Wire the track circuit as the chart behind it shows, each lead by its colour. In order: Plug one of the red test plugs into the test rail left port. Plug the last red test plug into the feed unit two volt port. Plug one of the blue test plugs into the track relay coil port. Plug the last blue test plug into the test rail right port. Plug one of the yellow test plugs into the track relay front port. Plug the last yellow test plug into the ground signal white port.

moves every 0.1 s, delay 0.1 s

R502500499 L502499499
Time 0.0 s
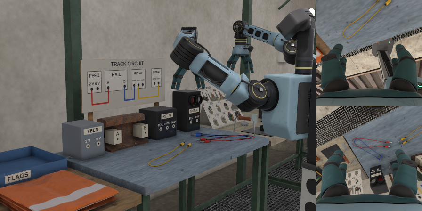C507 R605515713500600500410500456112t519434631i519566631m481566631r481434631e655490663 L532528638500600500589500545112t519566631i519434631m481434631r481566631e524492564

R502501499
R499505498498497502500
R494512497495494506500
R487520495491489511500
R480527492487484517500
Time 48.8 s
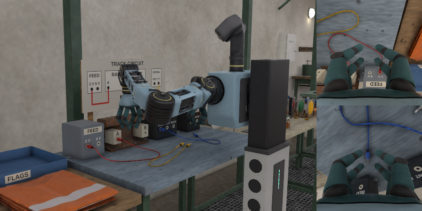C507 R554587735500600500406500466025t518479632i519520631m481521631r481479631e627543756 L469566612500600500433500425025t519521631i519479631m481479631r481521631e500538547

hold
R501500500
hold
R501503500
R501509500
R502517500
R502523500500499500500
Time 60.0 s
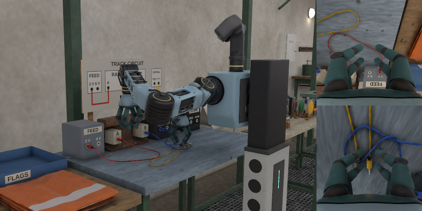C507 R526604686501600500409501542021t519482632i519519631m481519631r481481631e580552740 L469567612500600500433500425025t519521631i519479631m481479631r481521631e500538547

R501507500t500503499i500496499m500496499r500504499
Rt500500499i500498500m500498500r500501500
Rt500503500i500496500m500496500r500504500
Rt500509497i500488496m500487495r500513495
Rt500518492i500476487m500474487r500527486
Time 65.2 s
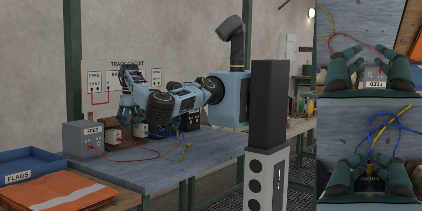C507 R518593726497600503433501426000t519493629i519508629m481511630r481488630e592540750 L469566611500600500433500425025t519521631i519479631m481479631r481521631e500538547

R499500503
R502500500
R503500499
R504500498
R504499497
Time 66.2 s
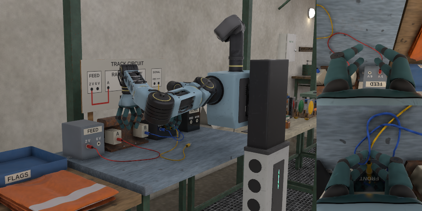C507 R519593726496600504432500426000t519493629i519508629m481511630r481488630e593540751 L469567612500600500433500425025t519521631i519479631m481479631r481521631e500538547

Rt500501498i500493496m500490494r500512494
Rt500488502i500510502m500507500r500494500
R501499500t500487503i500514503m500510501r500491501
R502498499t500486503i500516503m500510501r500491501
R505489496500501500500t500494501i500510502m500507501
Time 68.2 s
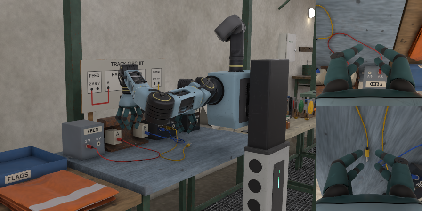C507 R533587681500600500410500544025t519479631i519521631m481521631r481479631e579542742 L469567612500600500433500425025t519521631i519479631m481479631r481521631e500538547

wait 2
R501500500
hold
R501503500
R501509500
R501516500
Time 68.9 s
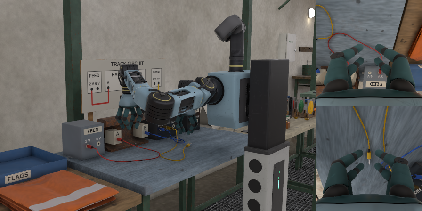C507 R533588681500600500411500546025t519479631i519521631m481521631r481479631e579543741 L469567612500600500433500425025t519521631i519479631m481479631r481521631e500538547

R501523500
R501527500
R502531500
R501530500
R502527499499499500500
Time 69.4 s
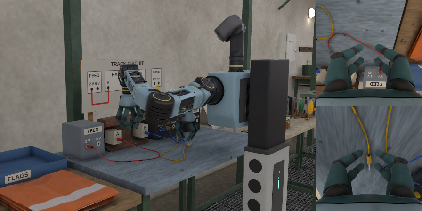C507 R533598681500600500411500546025t519479631i519521631m481521631r481479631e580548741 L469567612500600500433500425025t519521631i519479631m481479631r481521631e500538547

R501522500t500505500i500495500m500495500r500505500
R501516500
R501510500500500500500t500505500m500495500r500505500
R501505500t500503499i500495498m500495498r500505498
Rt500510496i500485494m500484494r500515494
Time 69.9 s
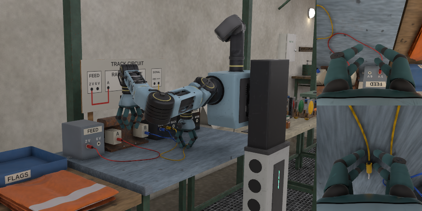C507 R533606681500600500411500546016t519484631i519516631m481516631r481484631e581551741 L469567612500600500433500425025t519521631i519479631m481479631r481521631e500538547

Rt500513494i500480491m500479491r500520491
Rt500513495i500481492m500479491r500520491
Rt500510496i500485493m500476489r500523489
Rt500518490i500475482m500465477r500535477
Rt500521487i500470477m500461472r500539472
Rt500522486i500469475m500459469r500541470
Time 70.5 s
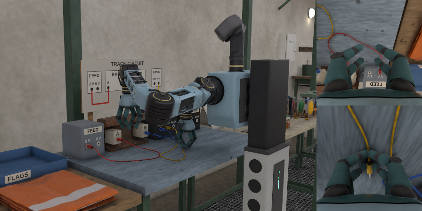C507 R533606681500600500411500546000t519493627i519504626m481512630r481488629e581551740 L469567612500600500433500425025t519521631i519479631m481479631r481521631e500538547

Rt500522486i500469475r500541469
R502501500i500469474m500459468
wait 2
R500490500e498493501
R497478502500499501500e496486502
R493463509501496503500
R491455519502492505500r500541468
R493454535503486507500
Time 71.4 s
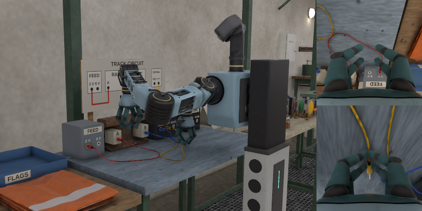C507 R532601681499600500410499544000t519493627i519504626m481512630r481488630e580547741 L469567612500600500433500425025t519521631i519479631m481479631r481521631e500538547

R497458549503481510500
R505467560503477512500
R513476566503476513500
R522484568503476513500
R529490567502476513500
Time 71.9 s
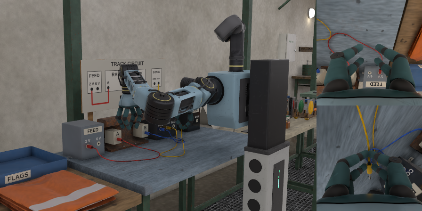C507 R532584703483599501403483517000t519493627i519503626m481512630r481488630e602539754 L469567612500600500433500425025t519521631i519479631m481479631r481521631e500538547

R535495566501477513500
R538498566500477513500e599492500
R539500566499477513500
R540500566499477512500
R541500565498477512500
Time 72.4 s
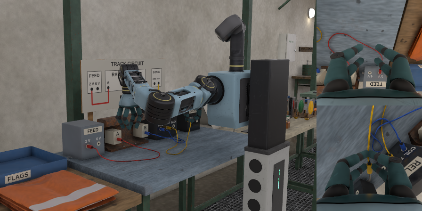C507 R543583727468594493406467488000t519493627i519503626m481512630r481488630e633537756 L469566612500600500433500425025t519521631i519479631m481479631r481521631e500538547

R542501564497477512500
R546501561496476512500
R551502556496476512500
R555505549495475513500
R556509543493475512500
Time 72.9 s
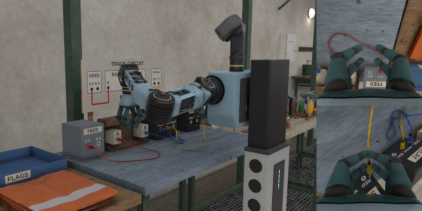C507 R563583754457586474424449460000t519493627i519503626m481512630r481488630e661531745 L469566612500600500433500425025t519521631i519479631m481479631r481521631e500538547

R546516537493477511500
R532522532494481509500
R514525524496487506500
R501523516498492503500
R496515508
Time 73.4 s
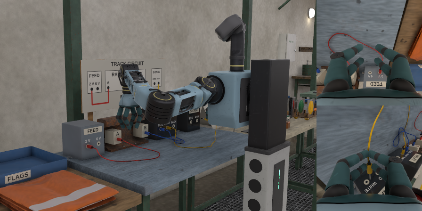C507 R577590768455577454444436448000t519493627i519503626m481512630r481488630e659533746 L469566612500600500433500425025t519521631i519479631m481479631r481521631e500538547

hold
hold
hold
hold
hold
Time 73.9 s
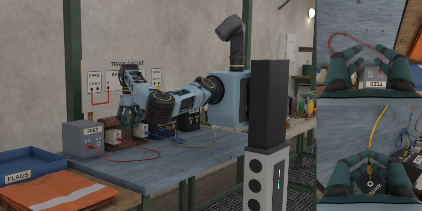C507 R576593769456577453445436446000t519493627i519503626m481512630r481488630e658534747 L469566612500600500433500425025t519521631i519479631m481479631r481521631e500538547

hold
hold
R500499499
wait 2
R498499502
R496499505
R493499507501501501500
R492499508
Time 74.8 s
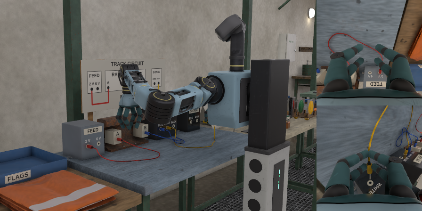C507 R575593771456577454445436446000t519493627i519503626m481512630r481488630e656535747 L469566612500600500433500425025t519521631i519479631m481479631r481521631e500538547

R491499509
R491499508
R490499508
R490499508
R490499509
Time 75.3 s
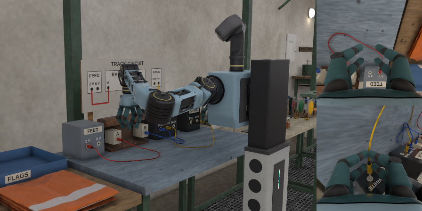C507 R571593774455577454445436446000t519493627i519503626m481512630r481488630e652536750 L469566612500600500433500425025t519521631i519479631m481479631r481521631e500538547

R491499508
R490499508e487501506
R490499509
R490500509
R490499510
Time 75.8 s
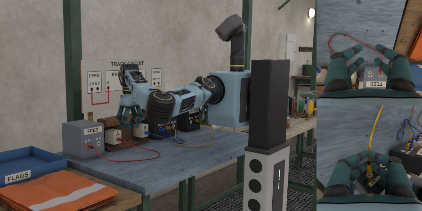C507 R568593777455577454445436446000t519493627i519503626m481512630r481488630e648537751 L470566612500600500433500425025t519521631i519479631m481479631r481521631e500538547

R489499510
R490500509
R492500506
R495499504
R498499502
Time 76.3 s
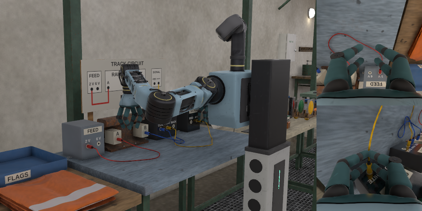C507 R567593779455577454445436446000t519493627i519503626m481511630r481488630e645538753 L470566611500600500433500425025t519521631i519479631m481479631r481521631e500538547

R501499499
R502499497
R503499496
hold
hold
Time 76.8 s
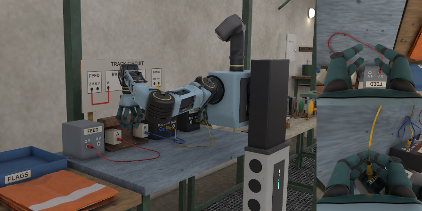C507 R567593778455577455445436446000t519493627i519503626m481511630r481488630e647537752 L469567612500600500434500425025t519521631i519479631m481479631r481521631e500538547

R502499497
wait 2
R500499499t500520488i500472479m500462473r500538473
R499499500t500507496i500487492m500478488r500522488
Rt500492502i500509502m500500499r500500499
Rt500486503i500517504m500509501r500492501
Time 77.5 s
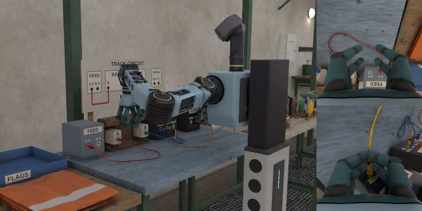C507 R567593778455577455445436446000t519492628i519504627m481512630r481487630e647538752 L469566612500600500433500425025t519521631i519479631m481479631r481521631e500538547

R501500499t500485504i500519505m500510502r500491502
R503499498t500491503i500513504m500510502r500491502
R511495494t500497501m500504501r500496501
R521489490502500498500i500501500r500499500
R530482484508500492500m500499500
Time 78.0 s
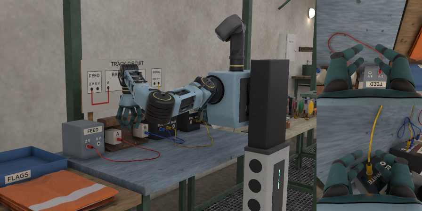C507 R569592777455577455445436446026t519479631i519521631m481522631r481478632e650536751 L469567612500600500433500425025t519521631i519479631m481479631r481521631e500538547

R535476479515500486500
R534467472522500478500
R531460468526500473500r500501500
R527453466526500474500
R525450468523500478500
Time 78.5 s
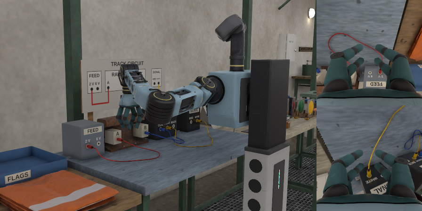C507 R582579767479596479432471433025t519479631i519521631m481521631r481479631e662529744 L469566612500600500434500425025t519521631i519479631m481479631r481521631e500538547

R522452471518500483500
R519457475513500486500
R515466480509500489500
R511475485506500492500
R507484490
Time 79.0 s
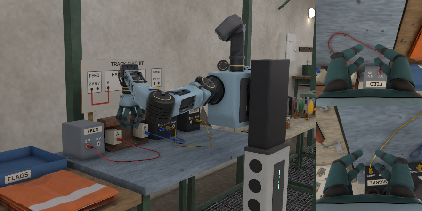C507 R590563758498600499429498430025t519479631i519521631m481521631r481480631e663527743 L469566612500600500433500425025t519521631i519479631m481479631r481521631e500538547

hold
hold
hold
hold
hold
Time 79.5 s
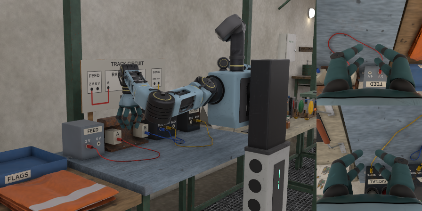C507 R591561757500600500429500430025t519479631i519521631m481521631r481480631e663527743 L469566612500600500433500425025t519521631i519479631m481479631r481521631e500538547

hold
hold
hold
hold
hold
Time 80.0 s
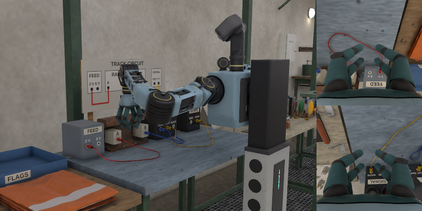C507 R591561757500600500429500430025t519479631i519521631m481521631r481480631e663527743 L469566612500600500433500425025t519521631i519479631m481479631r481521631e500538547

done
